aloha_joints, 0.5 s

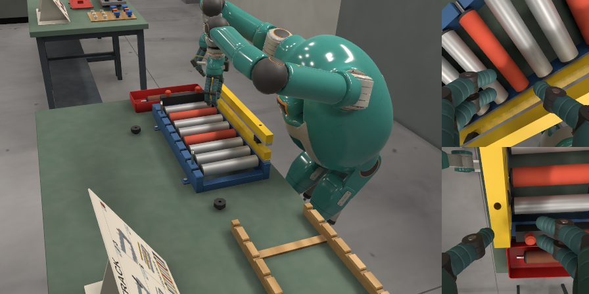R joints 117 89 -58 129 119 -101 72, 363 -234 197, 0 -1 -100, 100 -1 0, 46, tips 0 -32 146, 12 30 147, -12 31 147. L joints 129 40 -70 98 -72 97 -40, 426 -28 183, 0 0 -100, -63 -77 0, 40, tips 0 29 145, 12 -28 147, -12 -29 147. Torso joints 385. Base. Camera 927 1214 796, -34 -79 -51, -93 37 3
[2.257, 0.693, -1.215, 1.712, -1.258, 1.700, -0.702, 0.32, 0.000, 0.029, 0.145, 0.012, -0.028, 0.147, -0.012, -0.029, 0.147, 2.046, 1.556, -1.013, 2.249, 2.073, -1.765, 1.257, 0.36, 0.000, -0.032, 0.146, 0.012, 0.030, 0.147, -0.012, 0.031, 0.147, 0.385, 0.000, 0.000, 0.000]

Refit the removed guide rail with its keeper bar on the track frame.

[2.116, 0.978, -1.021, 2.145, -1.165, 1.762, -1.308, 0.32, 0.000, 0.029, 0.145, 0.012, -0.028, 0.147, -0.012, -0.029, 0.147, 2.122, 1.323, -1.061, 2.290, 2.066, -1.704, 1.523, 0.36, 0.000, -0.032, 0.146, 0.012, 0.031, 0.147, -0.012, 0.031, 0.147, 0.386, 0.000, 0.000, 0.000]
